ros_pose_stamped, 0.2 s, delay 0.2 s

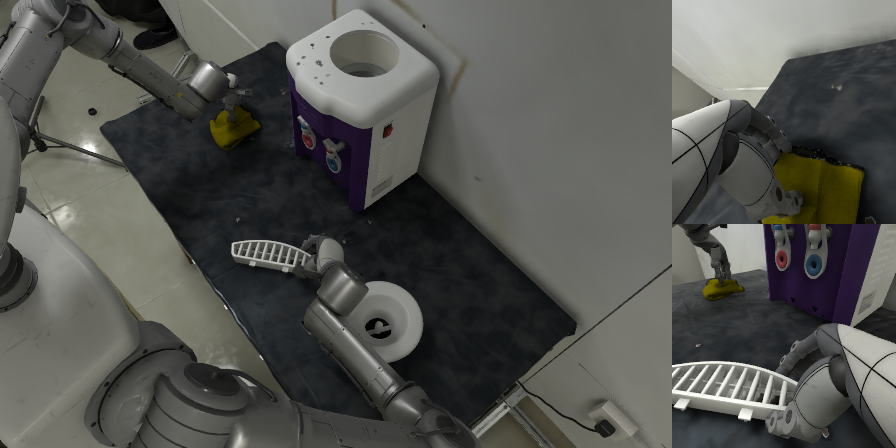R 481 -26 29, -21 53 -82, 93 36 0, 40, tips 14 21 134, 25 79 136, 7 76 135, -11 71 131. L 707 425 43, 0 0 -100, -75 -66 0, 48, tips 13 -19 134, 25 -83 135, 6 -83 135, -11 -83 131. Base. Camera 100 -424 1088, 41 32 -85, 64 -77 1
right_pose: {position: {x: 0.4811, y: -0.0264, z: 0.0287}, orientation: {x: -0.538, y: -0.788, z: -0.169, w: 0.247}}
right_gripper: {position: 0.0400}
right_thumb: {thumb_x: 0.0138, thumb_y: 0.0213, thumb_z: 0.1342}
right_index: {index_x: 0.0254, index_y: 0.0792, index_z: 0.1355}
right_middle: {middle_x: 0.0071, middle_y: 0.0758, middle_z: 0.1353}
right_ring: {ring_x: -0.0114, ring_y: 0.0714, ring_z: 0.1314}
left_pose: {position: {x: 0.7065, y: 0.4252, z: 0.0425}, orientation: {x: -0.910, y: 0.415, z: 0.001, w: 0.001}}
left_gripper: {position: 0.0480}
left_thumb: {thumb_x: 0.0134, thumb_y: -0.0187, thumb_z: 0.1338}
left_index: {index_x: 0.0248, index_y: -0.0827, index_z: 0.1355}
left_middle: {middle_x: 0.0064, middle_y: -0.0832, middle_z: 0.1350}
left_ring: {ring_x: -0.0114, ring_y: -0.0834, ring_z: 0.1313}
base: {forward: 0.0000, left: 0.0000, turn_left: 0.000}

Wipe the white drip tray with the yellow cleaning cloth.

right_pose: {position: {x: 0.4811, y: -0.0265, z: 0.0283}, orientation: {x: -0.537, y: -0.788, z: -0.170, w: 0.247}}
right_gripper: {position: 0.0253}
right_thumb: {thumb_x: 0.0137, thumb_y: 0.0403, thumb_z: 0.1302}
right_index: {index_x: 0.0242, index_y: 0.0681, index_z: 0.1334}
right_middle: {middle_x: 0.0068, middle_y: 0.0705, middle_z: 0.1334}
right_ring: {ring_x: -0.0112, ring_y: 0.0688, ring_z: 0.1305}
left_pose: {position: {x: 0.7063, y: 0.4249, z: 0.0248}, orientation: {x: -0.910, y: 0.415, z: -0.001, w: 0.001}}
left_thumb: {thumb_x: 0.0135, thumb_y: -0.0186, thumb_z: 0.1338}
left_index: {index_x: 0.0247, index_y: -0.0819, index_z: 0.1355}
left_middle: {middle_x: 0.0064, middle_y: -0.0831, middle_z: 0.1351}
left_ring: {ring_x: -0.0114, ring_y: -0.0833, ring_z: 0.1312}
base: {forward: 0.0000, left: -0.0001, turn_left: 0.000}
